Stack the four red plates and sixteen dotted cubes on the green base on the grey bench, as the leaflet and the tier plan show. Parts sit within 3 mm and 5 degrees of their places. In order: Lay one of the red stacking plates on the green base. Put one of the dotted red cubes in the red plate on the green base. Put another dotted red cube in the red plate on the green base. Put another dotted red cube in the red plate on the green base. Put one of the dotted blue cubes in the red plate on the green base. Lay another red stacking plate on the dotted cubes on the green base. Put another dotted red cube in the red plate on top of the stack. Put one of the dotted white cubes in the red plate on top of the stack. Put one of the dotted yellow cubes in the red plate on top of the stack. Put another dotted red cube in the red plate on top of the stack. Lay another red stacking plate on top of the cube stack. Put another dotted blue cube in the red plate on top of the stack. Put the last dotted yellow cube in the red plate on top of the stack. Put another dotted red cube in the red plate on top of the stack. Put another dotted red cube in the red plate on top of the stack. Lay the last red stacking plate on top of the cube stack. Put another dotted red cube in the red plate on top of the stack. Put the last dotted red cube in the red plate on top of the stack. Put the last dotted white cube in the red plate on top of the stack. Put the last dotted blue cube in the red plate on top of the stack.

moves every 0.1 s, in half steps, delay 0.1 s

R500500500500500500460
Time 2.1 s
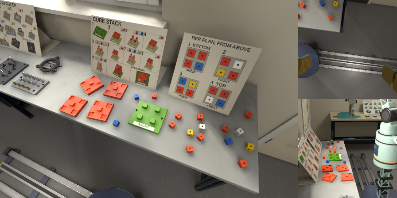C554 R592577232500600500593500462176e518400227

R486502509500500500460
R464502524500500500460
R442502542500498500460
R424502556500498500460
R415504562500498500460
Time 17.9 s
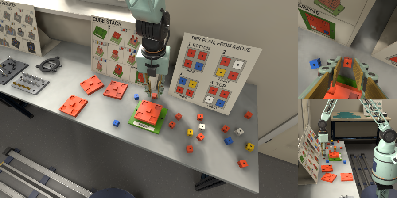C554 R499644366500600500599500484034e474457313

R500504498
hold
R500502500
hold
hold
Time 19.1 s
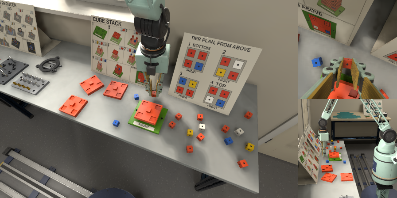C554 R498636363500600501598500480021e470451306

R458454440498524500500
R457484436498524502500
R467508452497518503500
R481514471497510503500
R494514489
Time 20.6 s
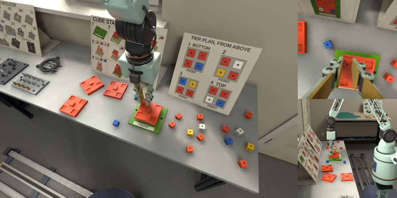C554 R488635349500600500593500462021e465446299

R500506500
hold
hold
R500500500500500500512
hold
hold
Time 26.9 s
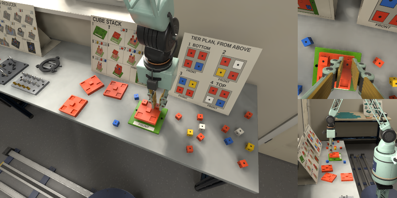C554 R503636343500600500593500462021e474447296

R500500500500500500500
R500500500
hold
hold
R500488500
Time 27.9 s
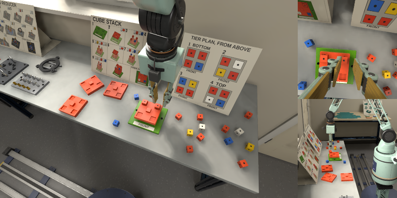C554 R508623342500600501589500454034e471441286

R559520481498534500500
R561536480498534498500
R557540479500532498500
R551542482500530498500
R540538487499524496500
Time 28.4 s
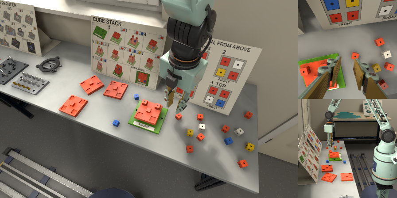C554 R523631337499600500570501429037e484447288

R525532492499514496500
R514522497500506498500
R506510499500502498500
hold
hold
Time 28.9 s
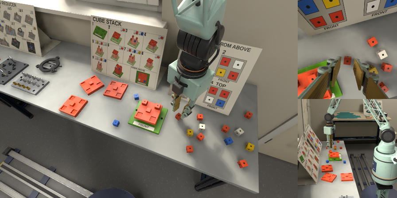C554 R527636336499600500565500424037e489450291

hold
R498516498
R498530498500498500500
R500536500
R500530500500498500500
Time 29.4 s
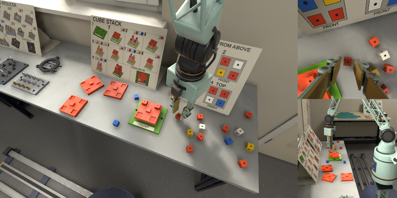C554 R526641335500600500566500425037e491452294

R500522500
R500512500500500498477
hold
R500504500
hold
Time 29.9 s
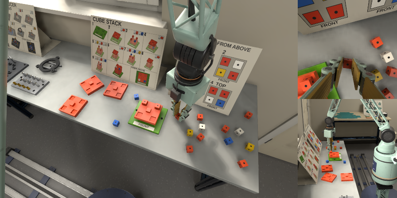C554 R527645335500600500566499425022e492454296

hold
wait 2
R498480500
R494456499500498500500
R479434498500494500500
R461430498500488502500
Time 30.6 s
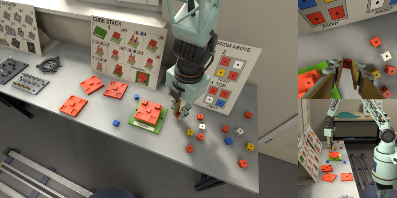C554 R525638335501600500567500426021e487449291

R436438498498482502500
R420456499498476502500
R410478499498472502500
R405490496498472502500
R401498497499472504500
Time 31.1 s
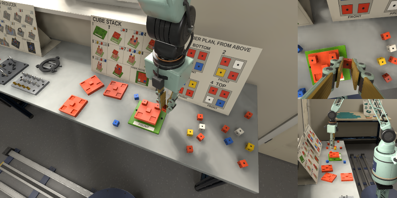C554 R506626335502600500581498441021e469440284

R403502497499472504500
R416512498501474506500
R430522499501480506500
R457528499499488506500
R479528498499494504500
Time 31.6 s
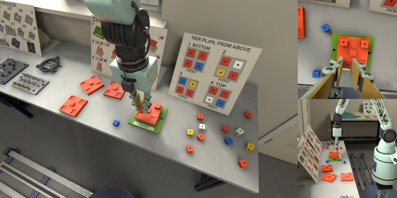C554 R483629335502600500592498461021e459439288

R496518499
hold
R500500500
hold
hold
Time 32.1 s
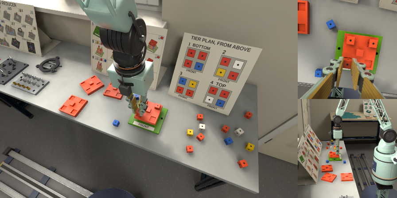C554 R482632335500600500593500462021e461440290

hold
R500508500
R500514500
R500516500
R500512500
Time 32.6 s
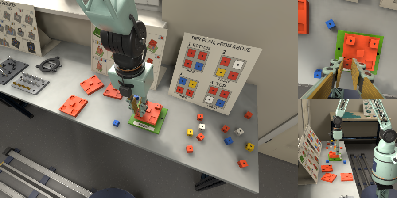C554 R482634335500600500593500462021e462441292

R500510500
hold
R500502500
hold
hold
hold
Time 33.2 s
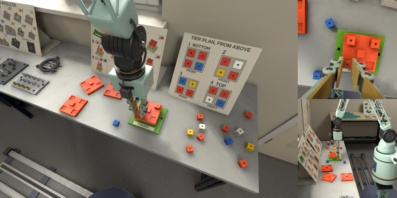C554 R482636335500600500593500462021e462442293

R500500500500500500512
hold
hold
hold
R500496500
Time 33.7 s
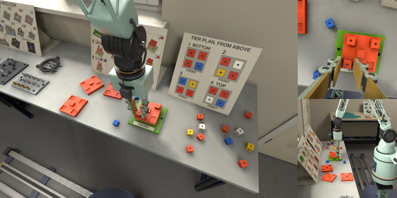C554 R482636335500600500593500462034e462442293

R501474504500498500500
R498452511500494500500
R493448532500482500500
R488462556500468500503
R486486567498462500500
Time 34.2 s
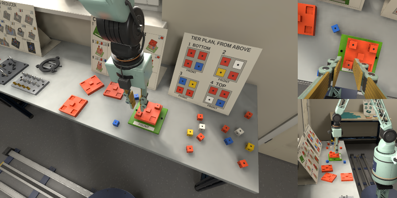C554 R481625342501600500597499475036e457438288

R486504569500462502500
R485518571500462502500
R486520567502462502500
R486530565502466502500
R490536556502470502500
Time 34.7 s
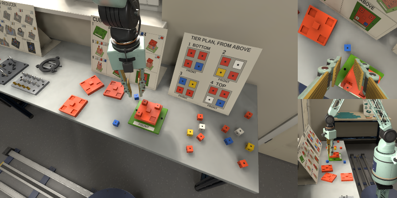C554 R477629360500600499599500510037e456445301

R492538539504480499500
R496534519504490499500
R497520505504496501500
hold
hold
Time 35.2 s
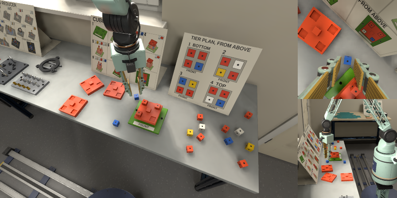C554 R476636365500600499598500521037e457450309

hold
R500516500
R500530500500502500500
R502538502
R500532500
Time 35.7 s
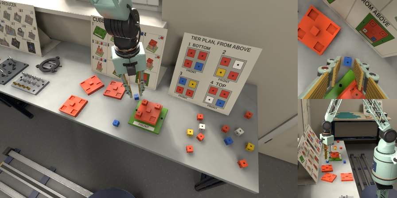C554 R476642365500600500598500520037e459453313

R500522500
R500510500502500500477
R500504500
R500504500
hold
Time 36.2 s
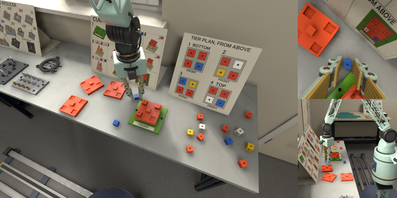C554 R476645365500600500598500520022e460455315

hold
hold
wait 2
R500476498
R503450495500502500500
R512428479498510500490
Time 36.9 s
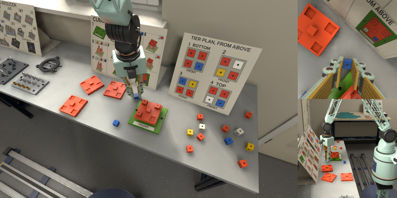C554 R476640365500600501598500519021e458451310

R522426462498518500500
R533436444498526500500
R540454430498532500500
R545472425498534500500
R544482423496536499500
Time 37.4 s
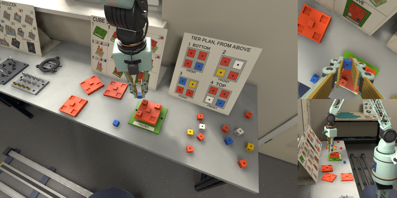C554 R485625349499600502600501494021e460440290

R545492425496536499500
R545502425496534499500
R540520432496530499500
R531536444495526497500
R517540467495516497500
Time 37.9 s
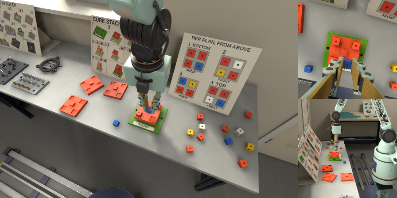C554 R496627330499600501594502465021e467438283

R507534486
R502520498
R500506500
hold
hold
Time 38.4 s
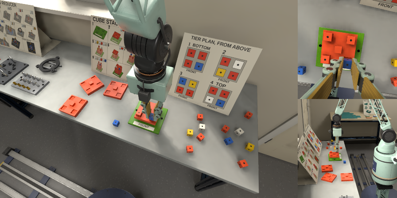C554 R497632329500600500593500463021e470441286

R502508500
R502514502
R500516502
R500512500
R500508500
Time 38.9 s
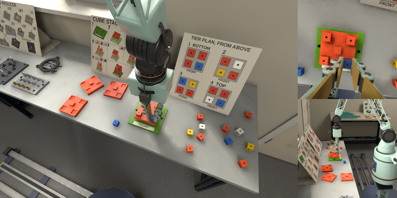C554 R497635329500600500593500463021e472442289

R500506500
hold
hold
R500500500500500500513
hold
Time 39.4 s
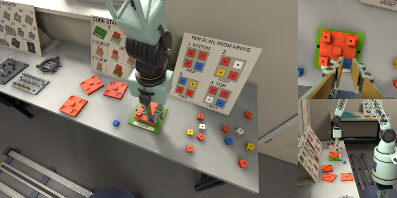C554 R497636329500600500593500463022e472443289

hold
hold
R500496500
R500478500
R497456503
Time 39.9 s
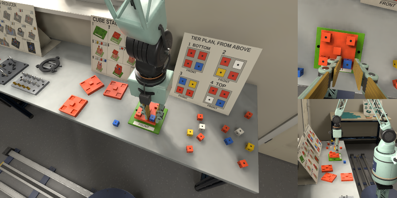C554 R497634329500600500593500463034e471442288

R483436516
R468434532
R448454550
R437484565500498500500
R430508571500496502500
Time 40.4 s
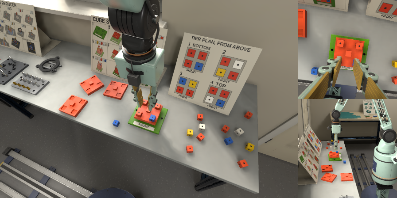C554 R487621339501600500593499463035e458436283

R427516569501496504500
R429522569501496504500
R429522569
R429522569503498503500
R429522569503496503500
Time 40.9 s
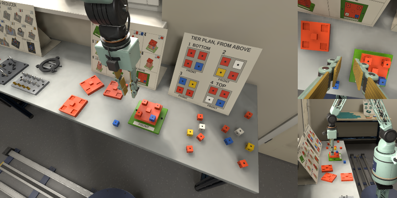C554 R468626358502600499594498466034e450442298

R427524569
R429526569
R436526561505498503500
R446526553505496503500
R461524537
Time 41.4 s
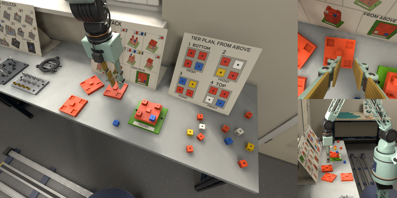C554 R451632376502600499595498468035e441449312

R476522522
R490514508
hold
hold
R500500500500500502500
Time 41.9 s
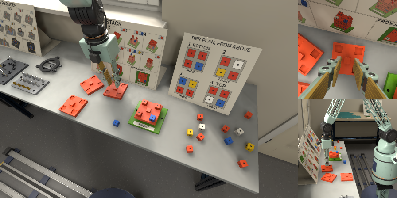C554 R448635378501600500595499468034e440451315

hold
hold
R500514500
R500526502
R500532502
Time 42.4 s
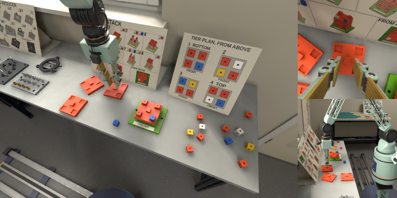C554 R448638379500600500595500469035e440453317

R500526500
R500518500
R500510500500500500478
hold
R500502500
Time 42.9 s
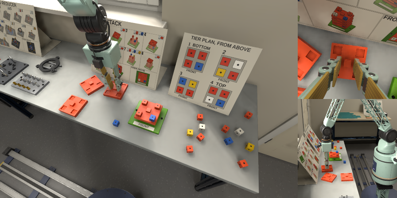C554 R448642379500600500595500469029e441456320

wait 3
R500502500500500500492
hold
hold
R503474497
R510448492
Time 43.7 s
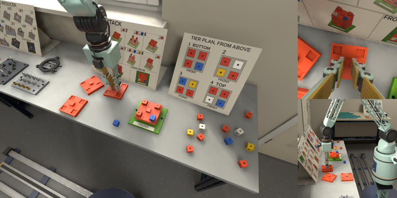C554 R448641379500600500595500469019e441454319

R530432471
R553438453500502500500
R571452439
R579470433498504500500
R583484429496504499500
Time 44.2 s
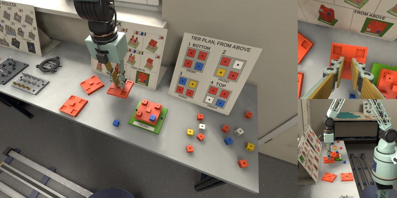C554 R463626365499600502594502467019e448443300

R583488429497504497500
R584490428497504497500
R582490427495504497500
R578496434495504495500
R569500440
